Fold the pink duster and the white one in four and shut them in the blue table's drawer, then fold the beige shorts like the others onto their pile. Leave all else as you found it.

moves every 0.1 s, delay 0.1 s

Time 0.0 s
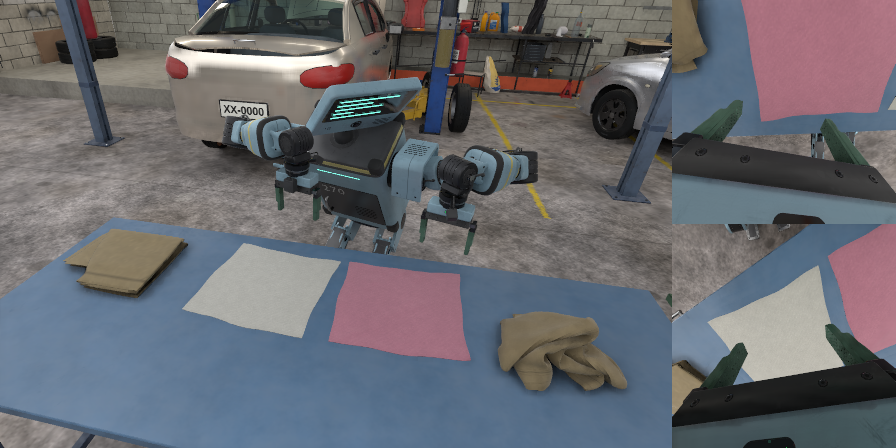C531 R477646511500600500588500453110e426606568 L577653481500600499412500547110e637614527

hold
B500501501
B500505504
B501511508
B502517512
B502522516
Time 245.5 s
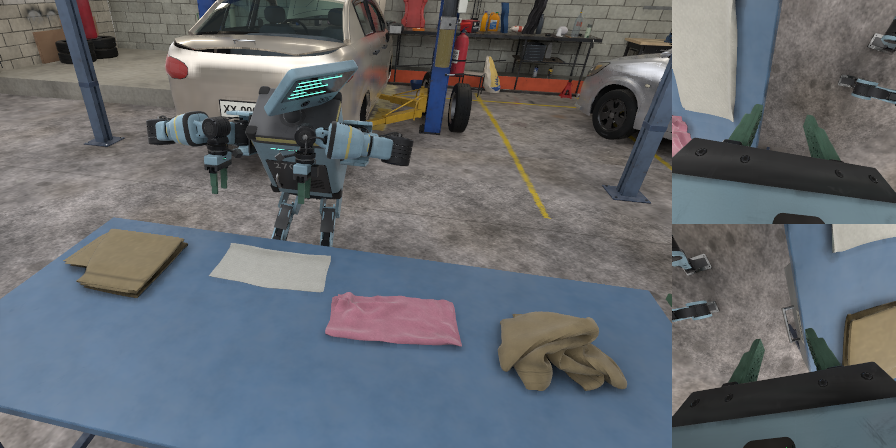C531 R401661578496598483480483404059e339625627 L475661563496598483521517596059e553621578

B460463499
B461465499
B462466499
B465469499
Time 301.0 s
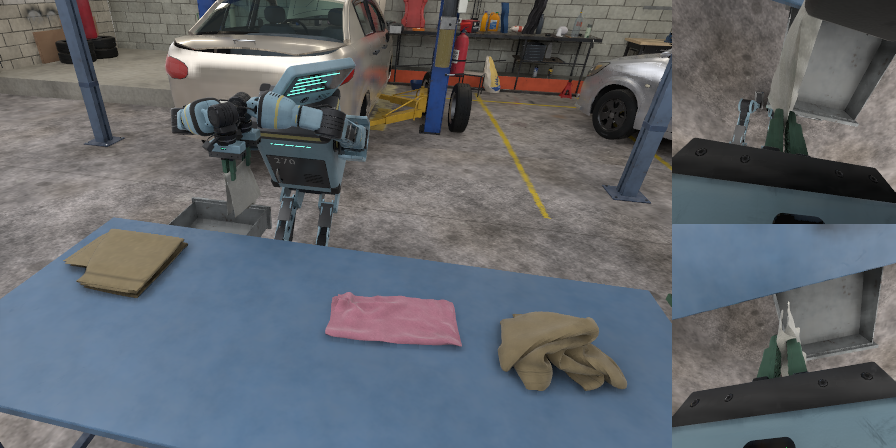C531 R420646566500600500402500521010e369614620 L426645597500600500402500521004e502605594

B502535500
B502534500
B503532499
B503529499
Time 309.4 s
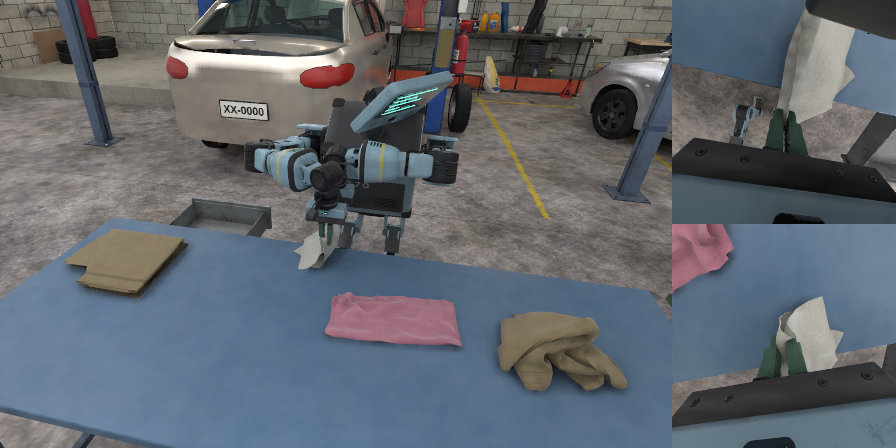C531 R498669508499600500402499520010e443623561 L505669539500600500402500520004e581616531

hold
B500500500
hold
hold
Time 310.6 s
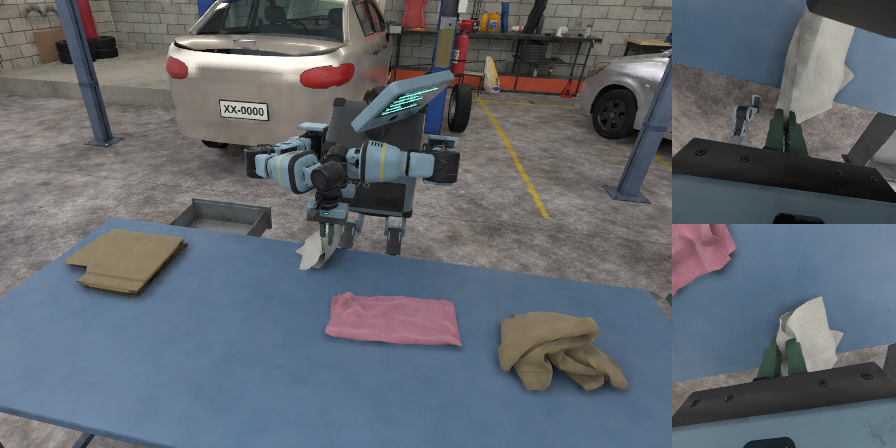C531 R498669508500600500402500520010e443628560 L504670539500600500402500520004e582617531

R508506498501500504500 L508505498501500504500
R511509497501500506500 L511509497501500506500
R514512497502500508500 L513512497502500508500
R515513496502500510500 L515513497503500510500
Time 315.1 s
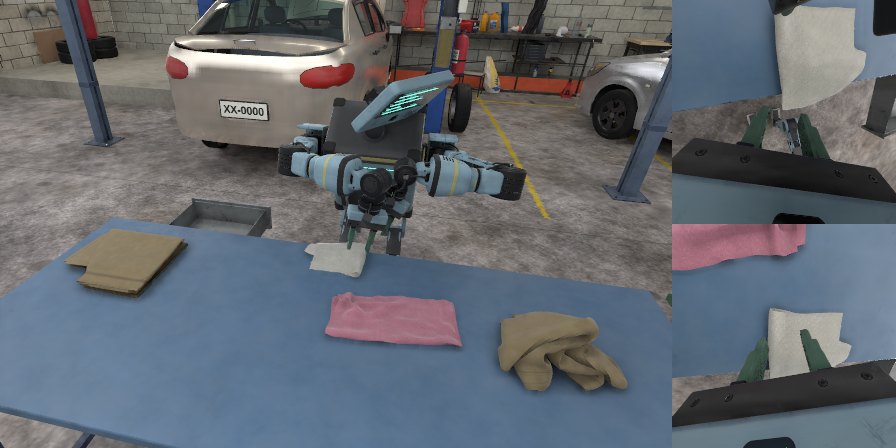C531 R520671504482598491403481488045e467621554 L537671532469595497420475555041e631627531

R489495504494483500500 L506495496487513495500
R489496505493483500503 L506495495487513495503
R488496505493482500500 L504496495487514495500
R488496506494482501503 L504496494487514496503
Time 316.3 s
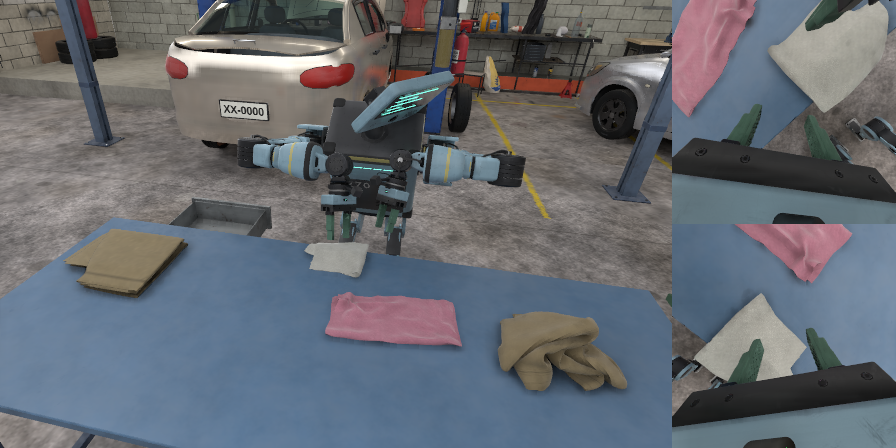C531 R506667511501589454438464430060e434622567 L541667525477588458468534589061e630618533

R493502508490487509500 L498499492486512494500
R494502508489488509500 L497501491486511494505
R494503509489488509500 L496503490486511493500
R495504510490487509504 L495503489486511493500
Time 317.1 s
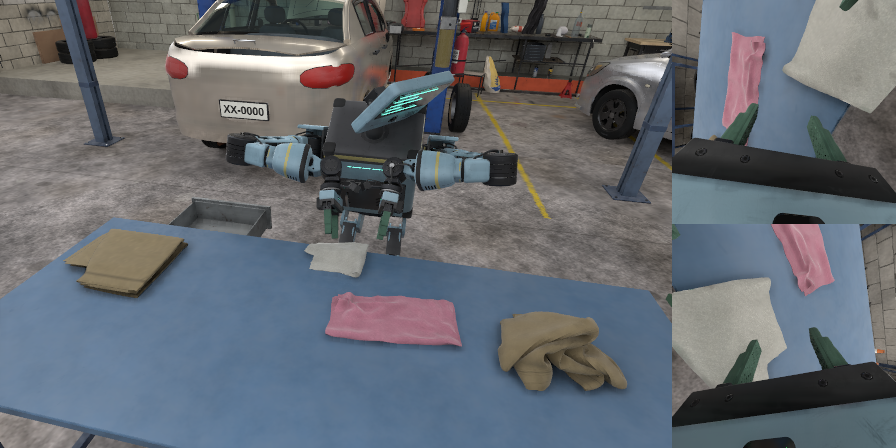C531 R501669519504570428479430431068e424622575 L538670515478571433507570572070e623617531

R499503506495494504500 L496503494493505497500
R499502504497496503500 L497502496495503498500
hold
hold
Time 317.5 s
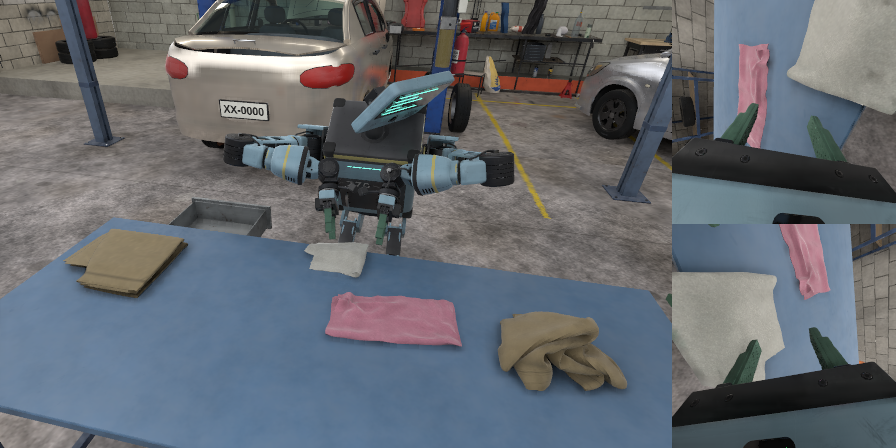C531 R501670521506566425486426434068e422623576 L537670513477567429513574565070e621617531

R500500500500500500500 L500500500500500500500
B495499500
B483494500
B469489501
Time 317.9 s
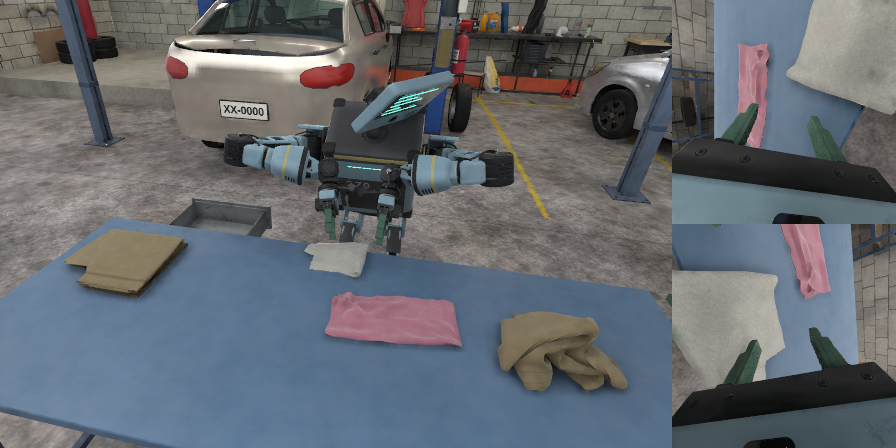C531 R501671522506566425487426434068e422623577 L537671514477567429513574566070e621617531

B457484501
B449481501
B446481501
R500500500 B449482501
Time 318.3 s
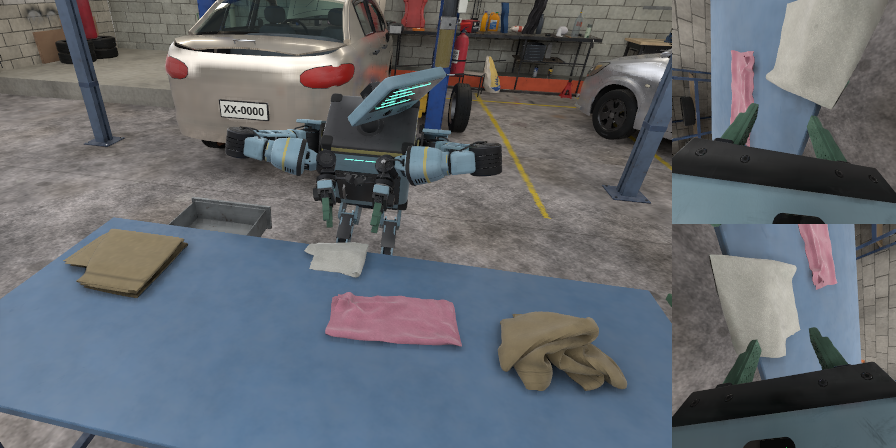C531 R498670542506566425487426434068e420623594 L534671535477567429513574566070e619617549

B457485501
B468489501
B484494500
hold
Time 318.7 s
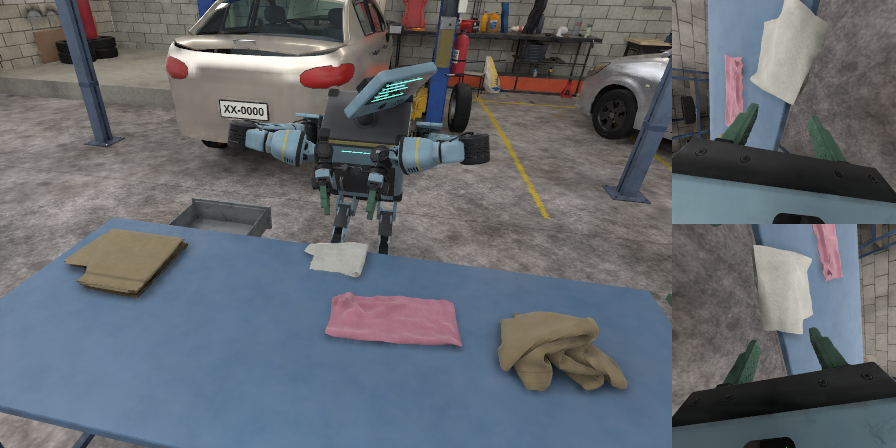C531 R496670561506565425487426435068e417623615 L532670554477566429513575565070e617617571

L500502496
hold
hold
hold
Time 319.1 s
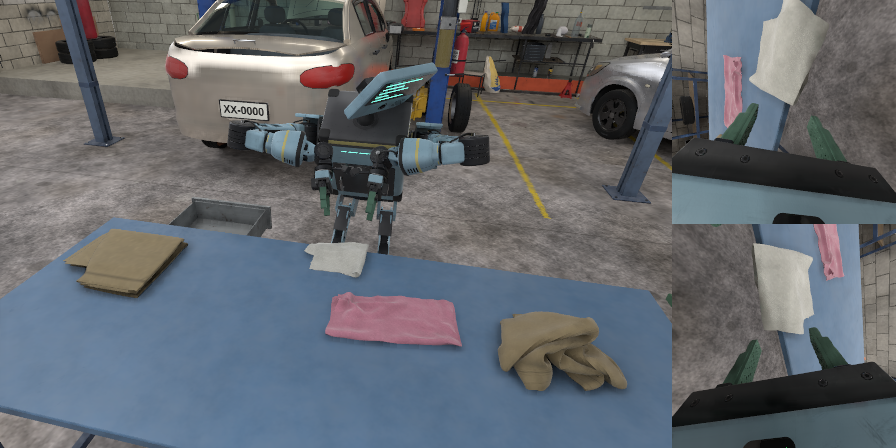C531 R496671560506566425487426434068e417623615 L532671552477567429513574566070e617617570

hold
hold
R500503500500500500503 L500502500
R501507499499500500508 L499506500
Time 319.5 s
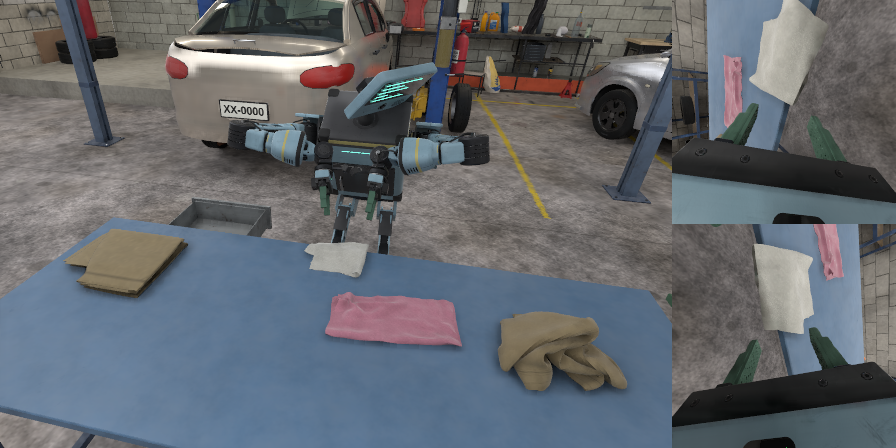C531 R496670560506566425487426434068e417623615 L532671552477567429513574566070e617617570

R502513498 L498511499499500500500
R502519497498500501506 L498515498498500500500
R503524496498500501500 L497519496498501501500
R503527494497500501506 L497521495498501501500
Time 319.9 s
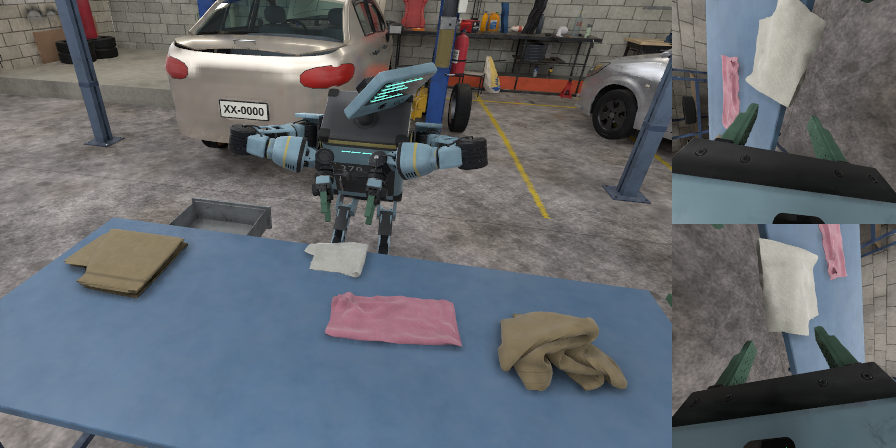C531 R497678559506564423487424436082e419629612 L531677552477565428513576564070e615621569

R502529493497500501500e507518491 L497521493498500501500
R502529493497500501506e505516492 L496520492497500500500
R502528492497500501500 L496520491497500500500
R502527492497500500504 L497518490498500501500
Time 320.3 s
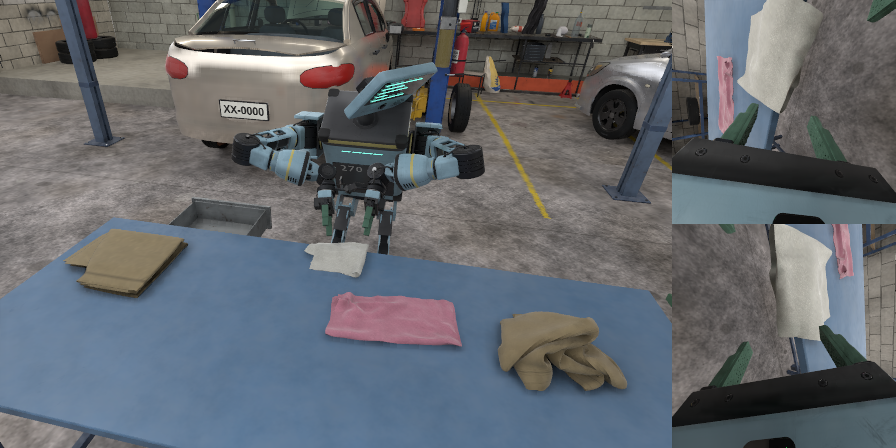C531 R498691556505560420488421440094e422637608 L529686548476562425513578561070e612628567

R501524492498500500500 L498516489498500501500
R500521492498500501500 L498512490497501501500e498507499
R500514494 L498508492e497502500
R500508497499500500500 L498504495499500500500
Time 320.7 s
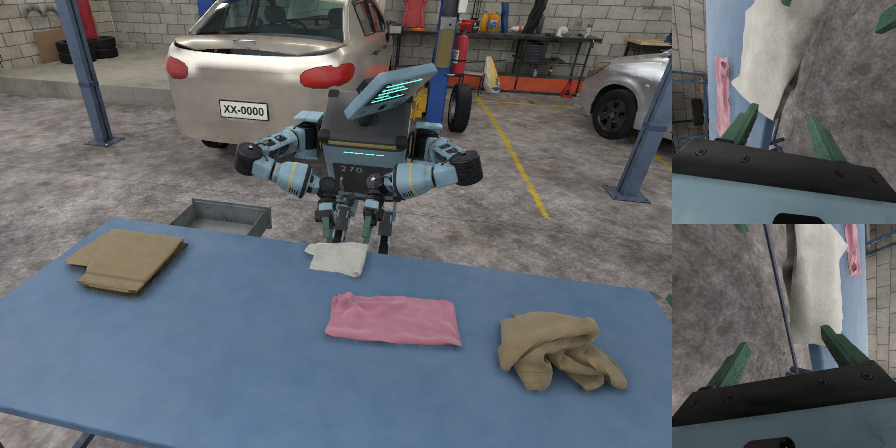C531 R499700552504558419488420442098e423643607 L529691544475559423512580558070e612631566

R500503499
R500503500 L500502500
hold
hold
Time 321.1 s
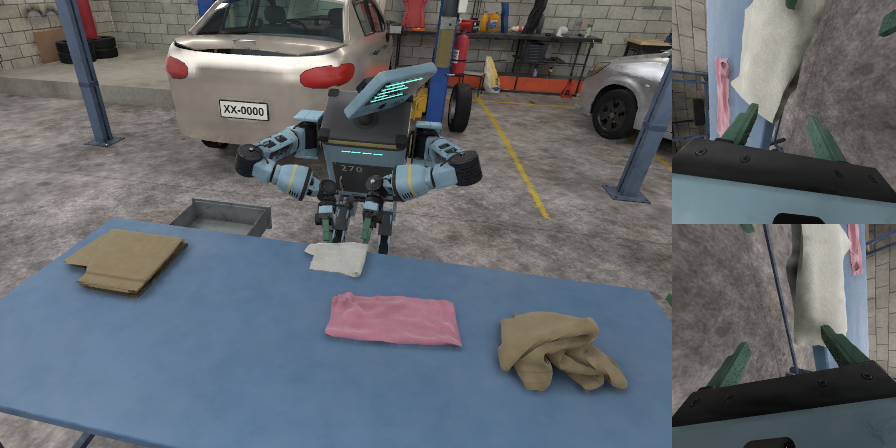C531 R499701552505557418488419442098e424645607 L528692543475559423512581558070e611632566

R500500497500500500503 L500501498500500501503
R500500493500500500506 L500503496500501501506
R500500487 L500506493500502501500
R500499483500499499504 L499507490500502502505
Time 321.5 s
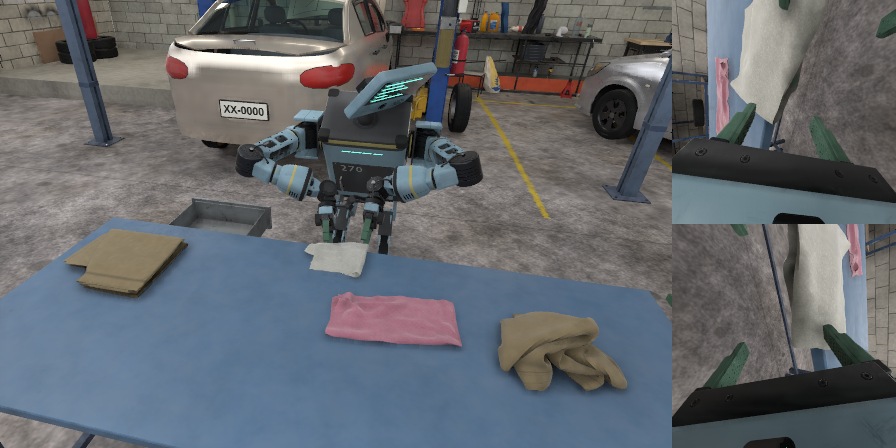C531 R499701550505557418488419442104e424645606 L528693542474559423512581558076e612632566

R498499479e502494498 L498506487500502502500
R496498477 L497504485500502501500
R496498476 L497502485
R495497477 L497500485
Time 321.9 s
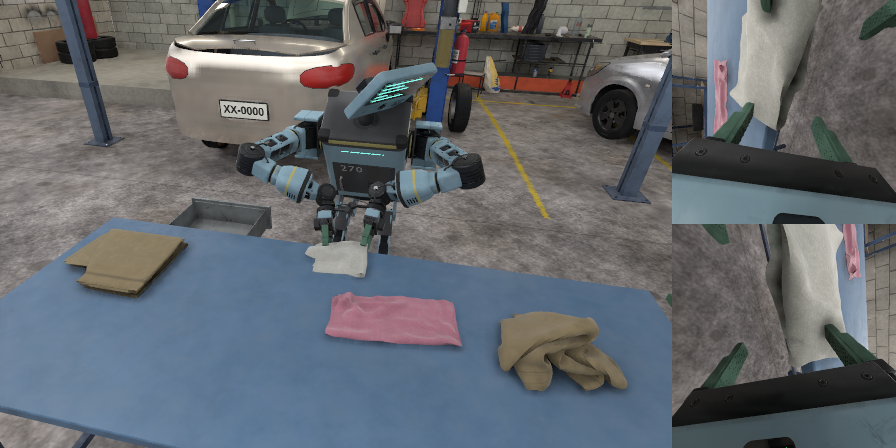C531 R498700539506558418488419442108e425643605 L528695535471558424512581557081e614634566

R494496478 L496498485
R495495481 L496497487
R496497486 L497498490
R497498492 L498498494
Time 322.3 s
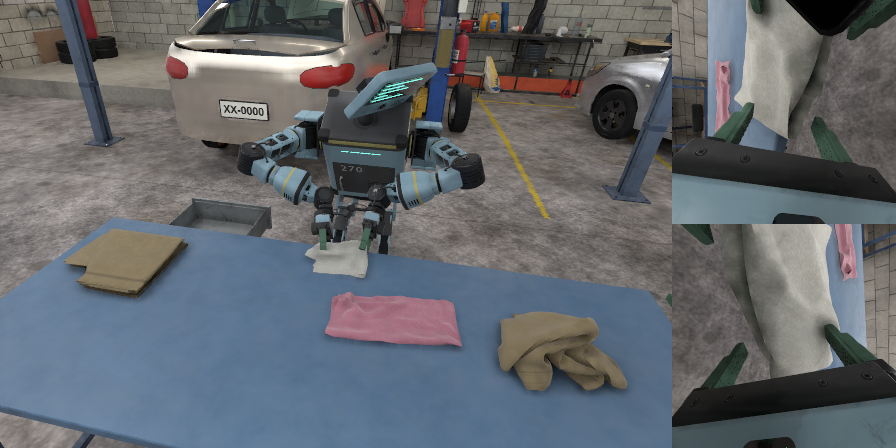C531 R497698531506557418488419442108e426642605 L527694530471558424512581557081e614634566

R499499497 Le500496500
R500498500500500500495 L500499500500501501497
R501498502 L500499500
R501497503500500500493 L501498501501500500493
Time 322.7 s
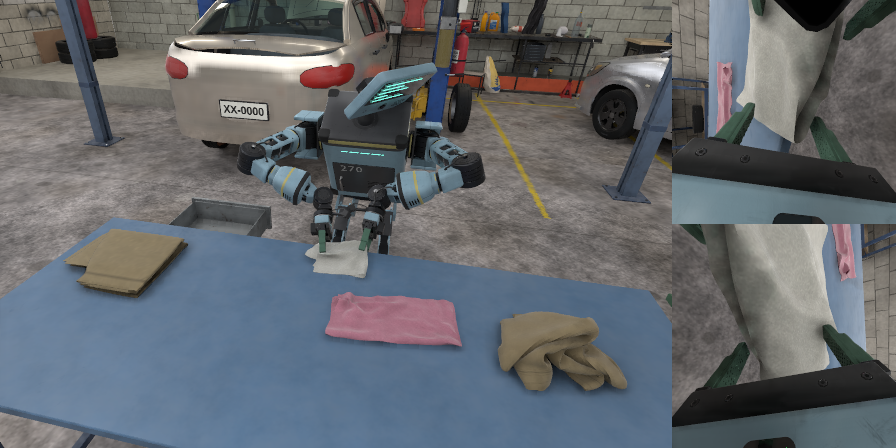C531 R497698530506558418488419442103e426642605 L526694529470558424512581557078e614633566

R501496504e499495501 L501497501
R501495504500500500494e499495501 L500497502500500500494
R501495505e499496501 L500497502
R501495505500500500493e497496502 L500498502500500500493
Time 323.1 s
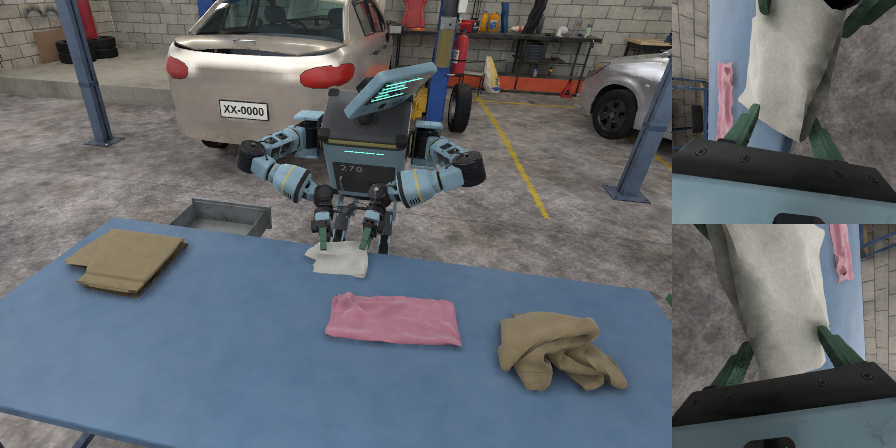C531 R497696532506558418488419442090e426640605 L526693530470558425512581558066e615632567

R501495505e497496502 L501497502
R502495505500500500491e500496500 L501497503500500500492
R502495505 L501498503
R502495505500500500487 L501498503500500500492
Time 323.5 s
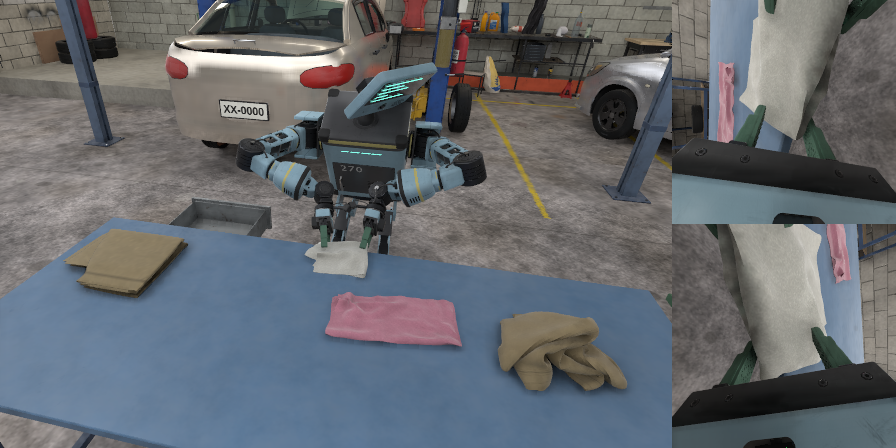C531 R498694535506558418488419442074e425638605 L527692531470558425512581558051e615632567

R501494505 L500498503
R501495506500500500487 L501498504500500500490
R502495506 L501499504
R502496506500500500482 L501499503500500500490
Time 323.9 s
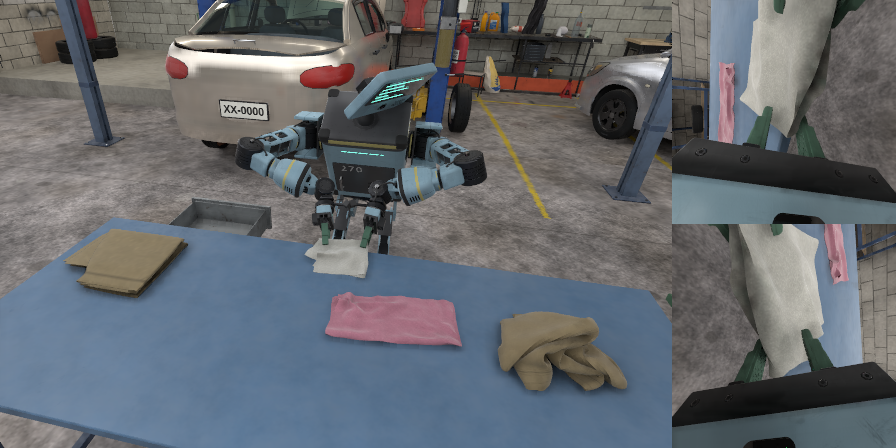C531 R498691537506557418488419442048e425637606 L527691533470558425512581558033e615632567

R502497506 L501499503
R501498506500500500483 L501499503500500500490
R502499505 L500500503500500500490
R501499504500500500494 L500500503
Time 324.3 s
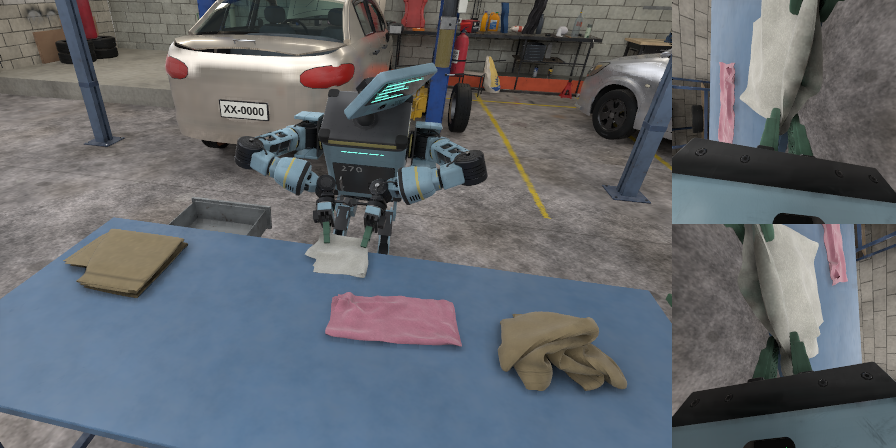C531 R499690540506557418488419442017e424637606 L527690534470558425512581558013e616631567

R501500503
R500500502 L501500501
hold
hold
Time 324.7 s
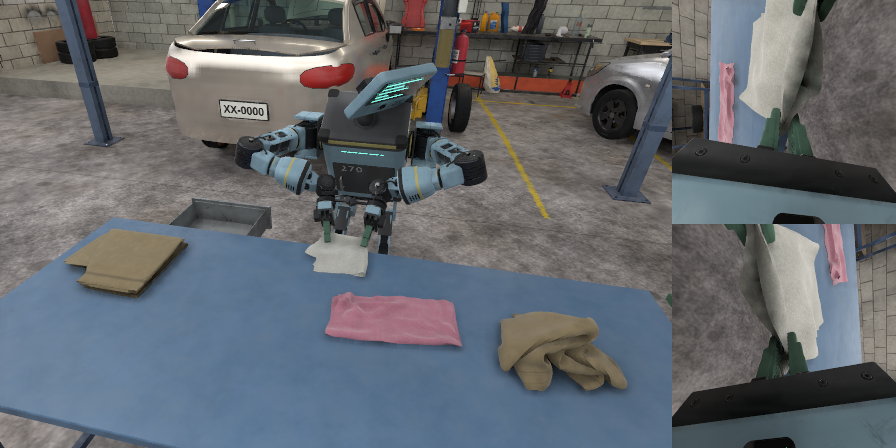C531 R499690541506557418488419442012e424637606 L528690534470558425512581558013e616632567

R500500500500500500494 L500500500500500500494
R500500500500500500494 L500500500500500500494
L500500500500500500494
hold
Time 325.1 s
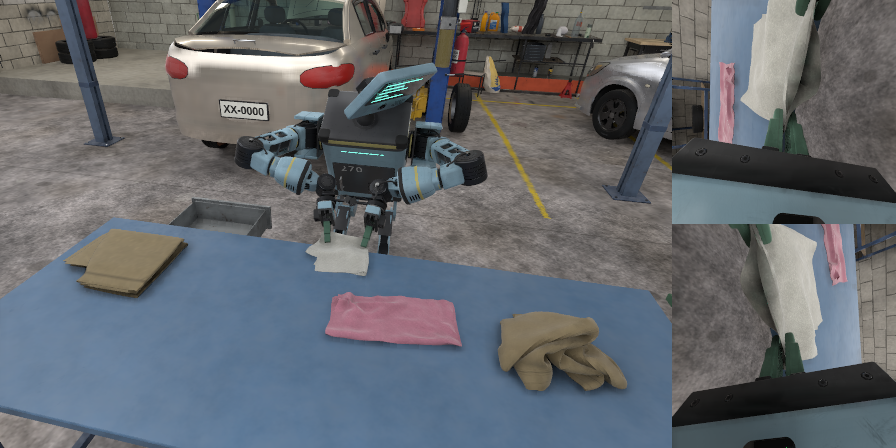C531 R499690541506557418488419442006e424637606 L527690535470558424512581558005e616632567

R500501500
R500501500500500500490
L500501500500500500490
hold
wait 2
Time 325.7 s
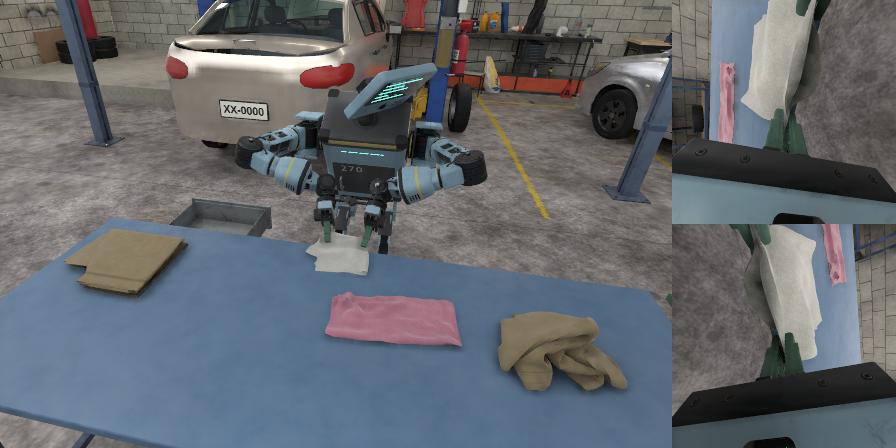C531 R499690541506557418488419443005e424637606 L527690535470558424512581557005e616632567

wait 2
R500499499502500500500 L500498499501500499500
R500496499503500499500 L499495499502500499500
R500490498504500498500 L499490498505500499500
R499485496506500498500 L499485497507500498500e502482504
R498481495509500498500 L499480496508500497500
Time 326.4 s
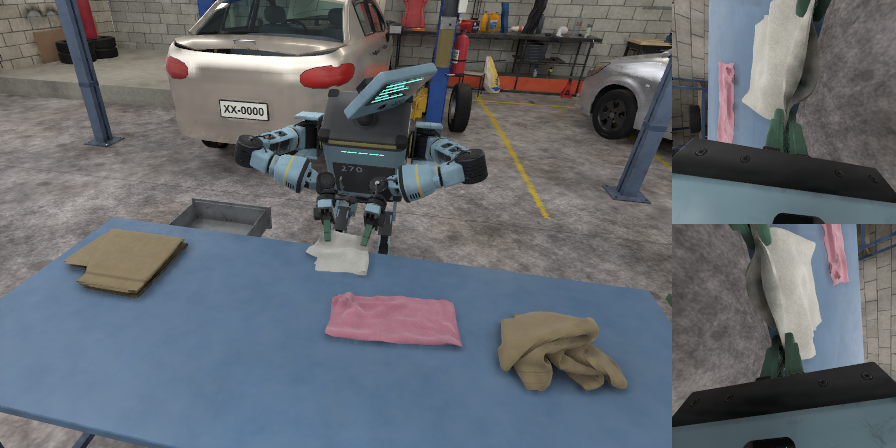C531 R499687540507561421487422439005e424633607 L527687534471562427513578562004e616627568

R498478495510500497500 L499478496510500497500
R499478494511500497500e503477503 L499478495512500497500e502489503
R500478493512500497500 L499478493512500497500e501482505
R500479492512500497500 L500480492512500497500e498481505
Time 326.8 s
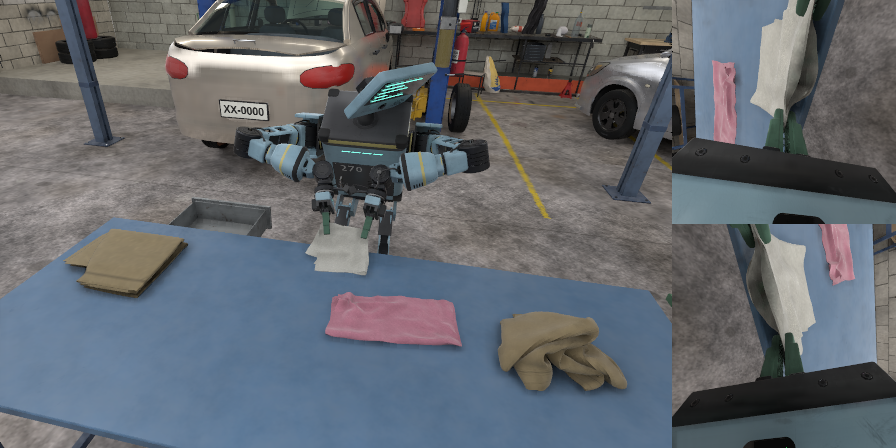C531 R498679538508571430485431429005e424626608 L527679532473572436515569571004e617622569

R500480491512500497500 L500479491511500497500e498485504
R501480491511500497500 L500480492512500497500e497489503
R501481492511500496500 L501481492512500497500
R501480494511500496500 L502481494512500497500
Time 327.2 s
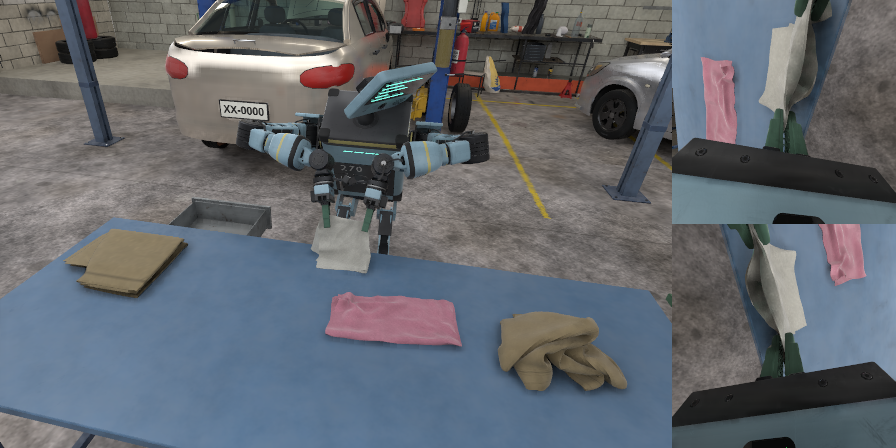C531 R499671534511582443483445418005e428620607 L527670529476583450517555582004e616615571

R502478495512500497500 L502479495511500497500
R503476498512500497500 L503476498511500497500
R504475500511500497500 L504475500512500497500
R504471502511500497500 L504472503512500497500
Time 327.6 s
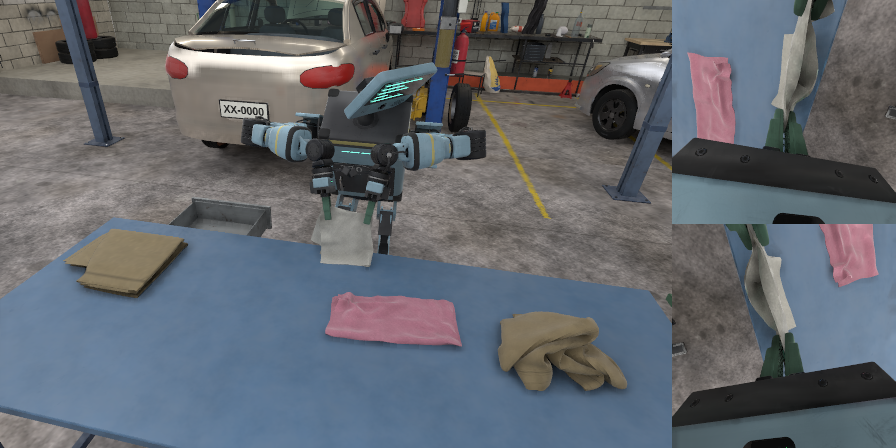C531 R500661532515590459481461410005e433617605 L528661527479591465519539590004e613613571

R505469504512500497500 L504470504511500497500e489487504
R505468505512500497500 L505468504511500497500
R506469505511500497500 L505468505512500497500
R506473506510500497500 L506474507511500497500
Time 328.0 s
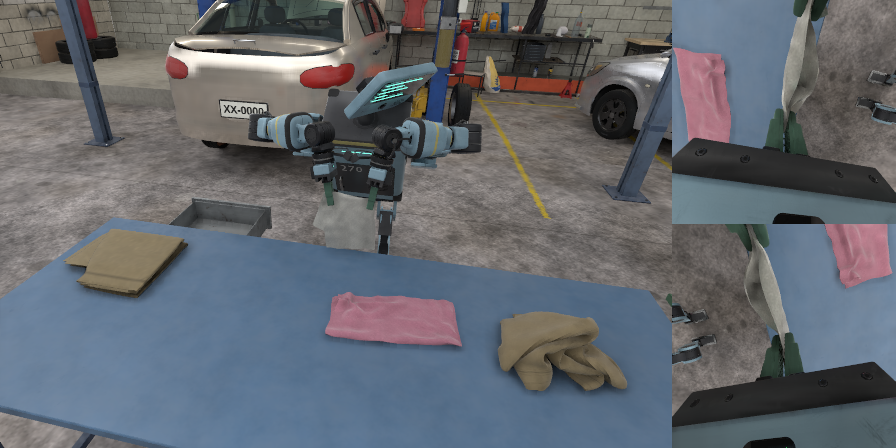C531 R501648534518595475480479404005e440612603 L530648528482597481520522595004e608608572

R507477509510500497500 L507477509509500497500
R509480516508500498500 L509480516508500497500
R511483523507500499500e503489505 L511483523507500498500
R511487525505500499500e498489507 L512487525505500499500
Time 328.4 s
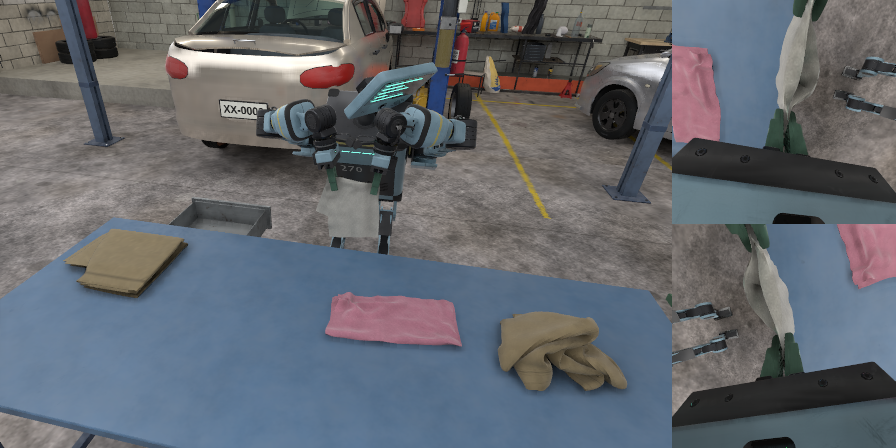C531 R505637540521597490480494402005e446607603 L533637534485599497520506598004e606604574

R510491524504500499500 L511491523504500499500e512492505
R507495517503500499500 L507495517503500499500
R504497510503500499500 L504497511502500499500
R502499504
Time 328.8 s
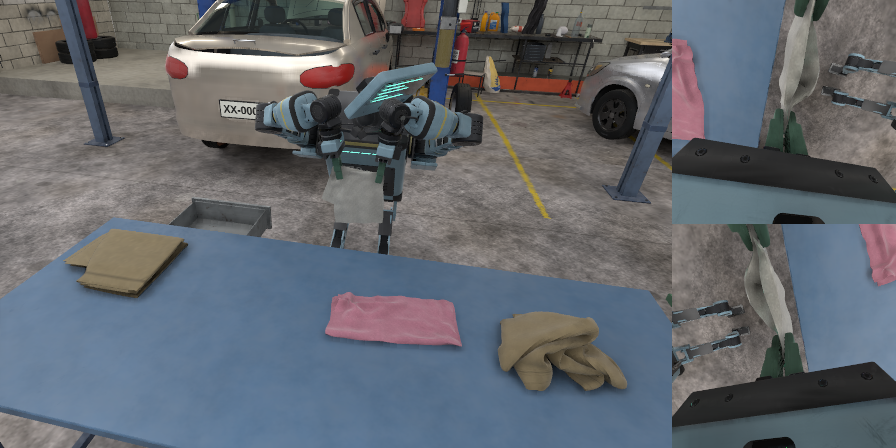C531 R508633549522597495480499402005e445605604 L537633543486599502520501598004e610602576

hold
hold
hold
hold
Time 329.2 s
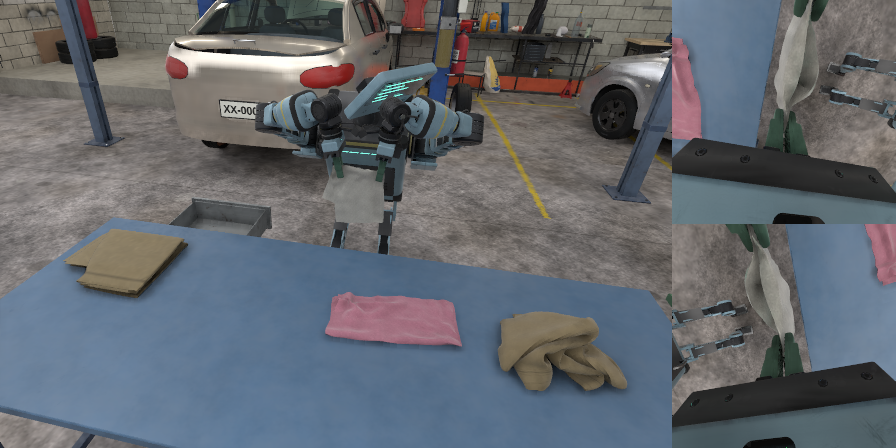C531 R508633550522597496480500402005e445605604 L537633544486599502520500598004e610602576

hold
hold
hold
hold
